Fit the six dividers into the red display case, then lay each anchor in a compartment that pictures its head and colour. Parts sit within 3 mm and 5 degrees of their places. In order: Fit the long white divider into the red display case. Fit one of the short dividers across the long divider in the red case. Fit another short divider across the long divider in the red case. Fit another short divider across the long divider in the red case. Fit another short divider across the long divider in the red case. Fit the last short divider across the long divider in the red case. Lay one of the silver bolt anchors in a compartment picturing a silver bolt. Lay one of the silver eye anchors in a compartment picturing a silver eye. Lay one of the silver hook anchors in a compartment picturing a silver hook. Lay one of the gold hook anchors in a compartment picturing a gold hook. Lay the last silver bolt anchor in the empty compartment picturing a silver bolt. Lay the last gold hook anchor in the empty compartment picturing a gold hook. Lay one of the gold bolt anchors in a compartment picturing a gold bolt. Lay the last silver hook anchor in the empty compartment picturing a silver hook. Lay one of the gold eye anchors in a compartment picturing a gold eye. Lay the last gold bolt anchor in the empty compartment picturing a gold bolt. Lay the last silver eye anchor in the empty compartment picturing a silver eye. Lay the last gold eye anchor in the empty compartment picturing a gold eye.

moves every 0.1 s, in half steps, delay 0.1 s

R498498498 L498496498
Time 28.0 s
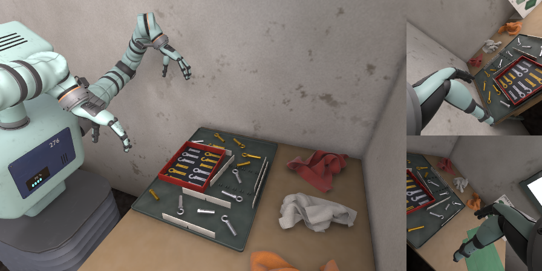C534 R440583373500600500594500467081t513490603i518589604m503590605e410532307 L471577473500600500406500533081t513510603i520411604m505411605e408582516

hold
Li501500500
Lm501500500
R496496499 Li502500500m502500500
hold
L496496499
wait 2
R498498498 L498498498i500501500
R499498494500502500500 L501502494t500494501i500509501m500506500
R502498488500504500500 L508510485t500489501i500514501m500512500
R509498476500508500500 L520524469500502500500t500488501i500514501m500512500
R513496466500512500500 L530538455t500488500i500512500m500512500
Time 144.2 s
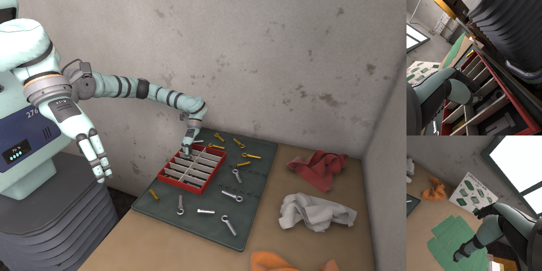C534 R451564332500600500569500428081t513490603i518589604m503590605e389510290 L480652445502600492534507594000t513467605i521457606m505455606e426600502

hold
hold
L497504494501496496500t502490496i498505497m500504497
L497508490503494492500t503485494i497508496m500507496
L495506493503496493500t503483493
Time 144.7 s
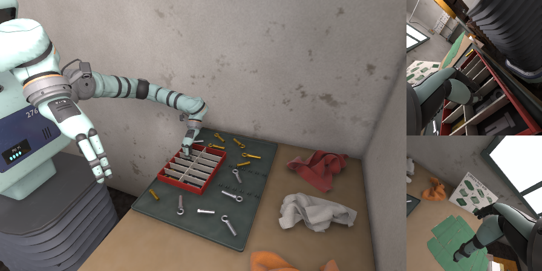C534 R451564332500600500569500428081t513490603i518589604m503590605e389510290 L480653444505600493532506594000t513468605i520458605m505456604e425601503

Lt503483493m499504498
Li499505498
hold
Lm500504498
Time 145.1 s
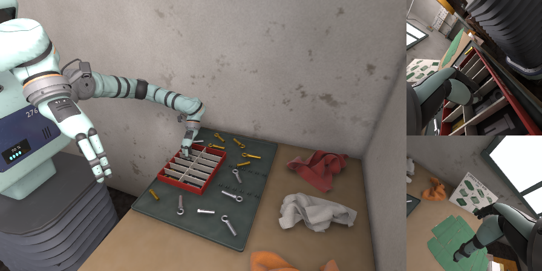C534 R451564332500600500569500428081t513490603i518589604m503590605e389510290 L480653444507600494531504595000t512468604i519459605m505456604e425601503

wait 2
Lt502491497i499503499m500502499
Lt499500500i499500500m499500500
Lt500501500i500499500m500499500
Lt500501500i500498500m500498500
Lt501501499i501497500m500497500
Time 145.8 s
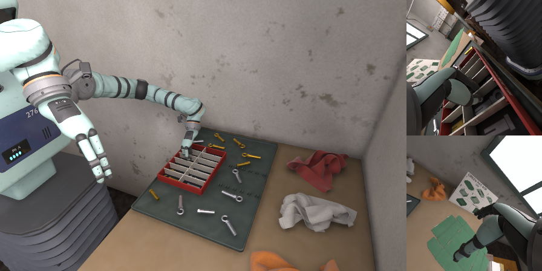C534 R451564332500600500569500428081t513490603i518589604m503590605e389510290 L480654444506600494531504595001t512471605i519458605m505456604e425601503

L498496498t501501499i500496500m500496500
Lt501507500i500489501m500491501
Lt501510500i500488501m500490501
Lt500507500m500491501
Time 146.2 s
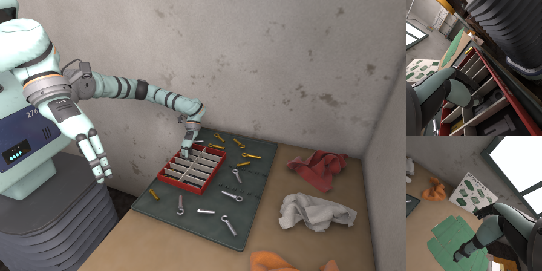C534 R451564332500600500569500428081t513490603i518589604m503590605e389510290 L480654444507600493531504595012t513475604i519450605m505451604e425601503

Lt500502500m501492501
Li500498500m501493501
hold
Lt500499500m500495501
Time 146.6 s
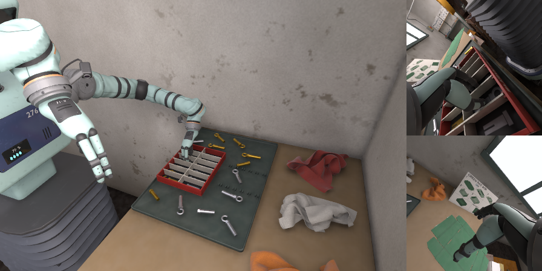C534 R451564332500600500569500428081t513490603i518589604m503590605e389510290 L480654444506600493531504595023t513479604i520444606m505443605e425601503

Lm500496501
hold
Lm500497501
L497488496
L497474496
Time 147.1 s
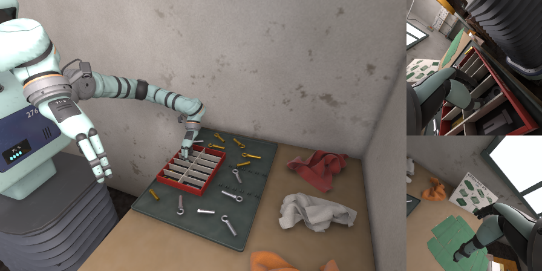C534 R451564332500600500569500428081t513490603i518589604m503590605e389510290 L480654444506600493531504595023t513478604i520443606m505442605e425601503

L497462496
L497454496m500502500
L503462481500498500500
L514480456500496500500m500503500
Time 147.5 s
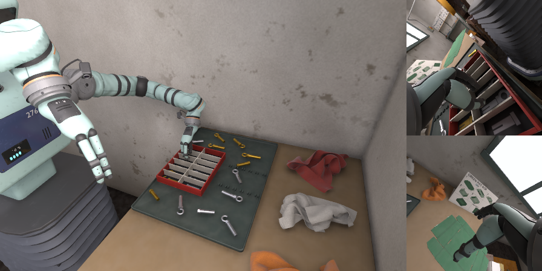C534 R451564332500600500569500428081t513490603i518589604m503590605e389510290 L480646443507600494531504595024t513478604i520443606m505441606e426597504

L523492426502494502500
L530496403503492504500
L534496388503490504500
L535494384502488502500
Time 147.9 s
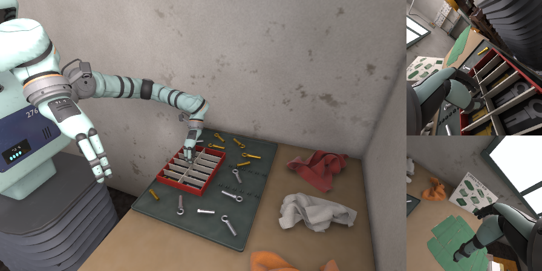C534 R451564332500600500569500428081t513490603i518589604m503590605e389510290 L486645425504600496526503596023t513478604i520443606m505443606e438601492

L535494382502488502500
L533494382502490502500
L533496382502490502500
L535496384502488502500
